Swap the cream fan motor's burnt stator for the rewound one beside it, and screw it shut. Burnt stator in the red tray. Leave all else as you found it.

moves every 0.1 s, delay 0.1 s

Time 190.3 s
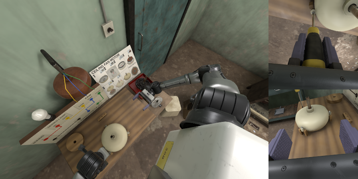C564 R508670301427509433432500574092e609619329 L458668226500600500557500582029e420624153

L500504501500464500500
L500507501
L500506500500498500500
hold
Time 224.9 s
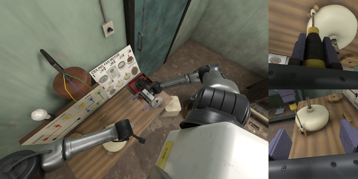C565 R509669301428509432431500573092e609617330 L491668257500600500440500420029e425586225

L500482500e498486501
L499480500500496500500e497484500
L498480500500479500500e496492496
L495482501500459500500e492502489
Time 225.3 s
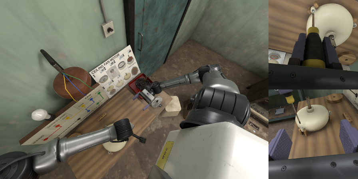C564 R508670301427509433432500574092e609619329 L489662257500600500443500418029e422583226

L487486503500449500500e488507482
L476492506500447500500e486508477
L465497509500447500500
L460499510500447500500
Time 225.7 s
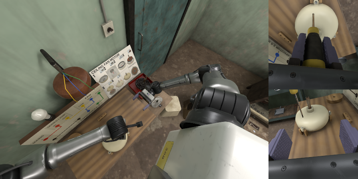C565 R509669301428509432431500573092e609617330 L483655259500600500514500401029e419583218

L457500510500447501500
L458501511500448501500
L457500511501447500500
L458500511501447500500e492505479
